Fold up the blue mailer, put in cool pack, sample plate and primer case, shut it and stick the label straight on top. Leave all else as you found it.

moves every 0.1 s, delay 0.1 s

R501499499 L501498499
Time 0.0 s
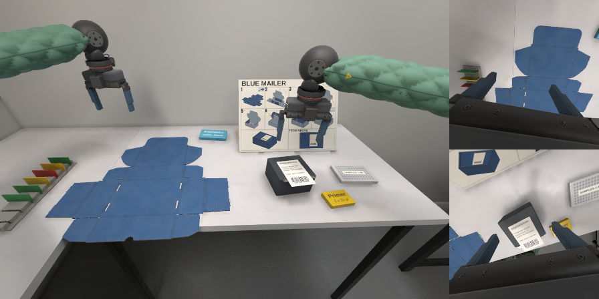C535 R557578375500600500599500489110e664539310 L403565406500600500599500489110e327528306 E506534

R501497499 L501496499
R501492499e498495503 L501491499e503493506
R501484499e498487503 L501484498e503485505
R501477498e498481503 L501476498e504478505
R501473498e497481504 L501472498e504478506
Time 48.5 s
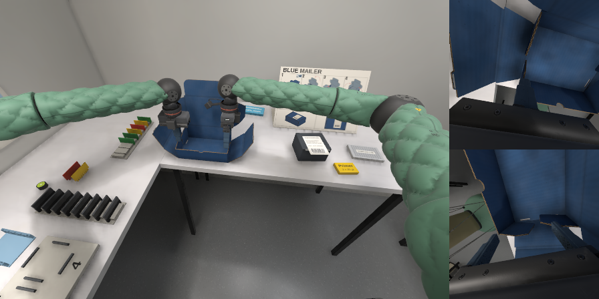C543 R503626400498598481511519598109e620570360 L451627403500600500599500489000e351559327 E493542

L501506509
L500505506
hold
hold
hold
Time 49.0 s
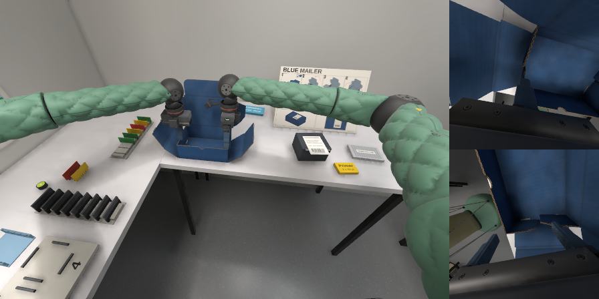C543 R503626400498598481511519598109e620570360 L452629408500600500599500489000e354560329 E493542

R500508499504501500500
R500512498510501499500
R500515498515501498500
R501514499516501497495 L499498500
R501511501511500498500 L495480502
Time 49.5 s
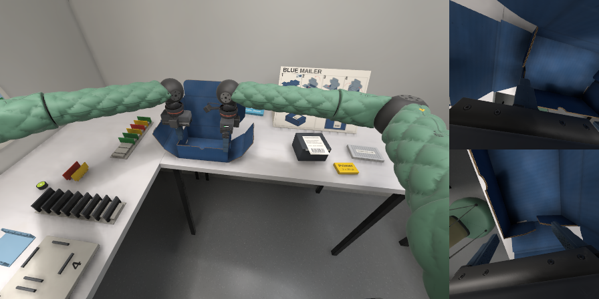C543 R502629400500600502512498599106e622569359 L452629408500600500599500489000e354560329 E493542

R501507502 L488460506e499483500
L476452513e494478496
L464459517
L453472517500501500500
L448483513500501500540
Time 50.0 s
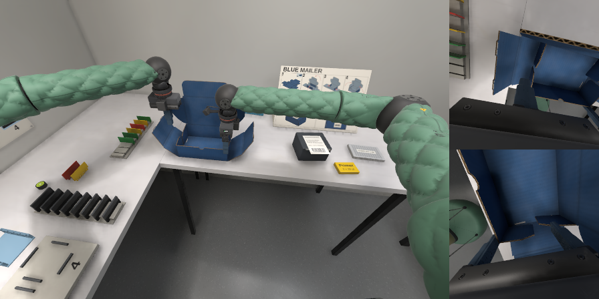C543 R502630401500600507512493599105e622569358 L440612413500600500599500489000e350552325 E493542

L445493510500500500540e484500485
L445500508500500500540e483502483
L458517504500500500540e489509490
L472531502500500501540
L488525501500500501522
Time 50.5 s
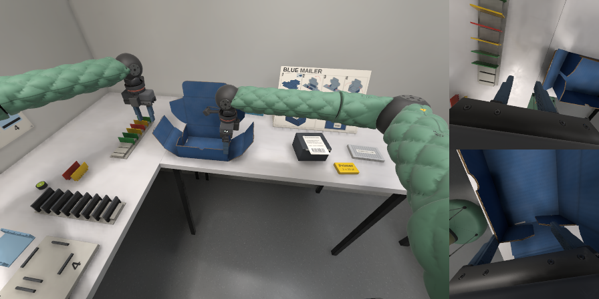C543 R503630401501600507512493599105e623569358 L415614418501600500599499488054e340552316 E493542

L497509500
hold
hold
hold
hold
hold
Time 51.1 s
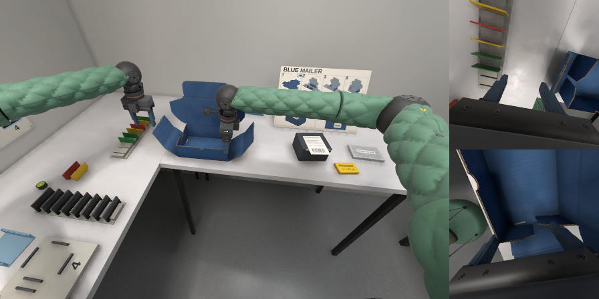C543 R503630401501600507512493599105e623569358 L413619418500600500599500488066e339555315 E493542

L502498499
hold
hold
hold
L518498497
L536497495
